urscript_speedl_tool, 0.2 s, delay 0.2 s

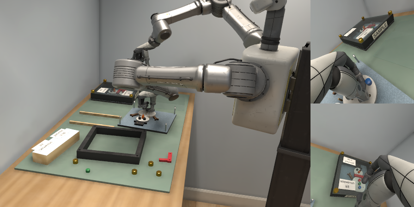R -49 424 1658, 0 100 0, -83 0 56, 14, tips 16 30 122, 18 72 124, 6 47 80, -11 44 71. L 1 608 1510, 6 99 11, 83 1 -56, 0, tips 19 -47 119, 20 -58 122, 7 -47 77, -11 -44 68. Base. Camera 635, 2 35 94, 100 -6 0

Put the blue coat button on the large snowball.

speedl(in_tool([-0.001, 0.003, 0.002, 0.00, 0.00, 0.00]), a=5) # right
rq_move(222) # right
set_thumb([0.000, 0.000, 0.000]) # right
set_index([0.000, 0.000, 0.000]) # right
set_middle([0.000, 0.000, 0.000]) # right
set_ring([0.000, 0.000, 0.000]) # right
speedl(in_tool([0.004, -0.001, -0.033, 0.00, 0.00, 0.00]), a=5) # left
rq_move(232) # left
set_thumb([-0.008, 0.068, 0.006]) # left
set_index([-0.009, -0.060, 0.006]) # left
set_middle([-0.002, 0.000, 0.005]) # left
set_ring([0.000, 0.000, 0.012]) # left
set_base([0.000, 0.000, 0.00])
